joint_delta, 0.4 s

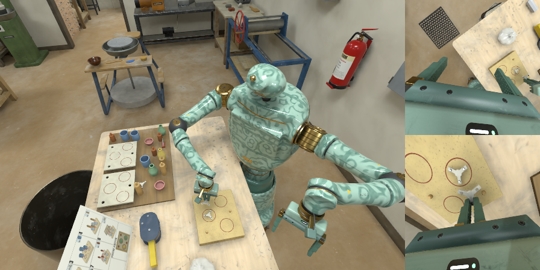R joints 91 14 -98 90 111 -96 75, 472 -18 840, -2 0 -100, 53 -85 -1, 8. L joints 137 74 -108 115 125 -105 79, 481 376 1085, 35 3 -94, 10 -100 0, 110. Torso joints 277. Base. Camera 844 343 1828, -49 -50 -72, -69 72 -3

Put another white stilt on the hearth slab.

R474313494309493513551492 L500501500500500500499500 B500500500
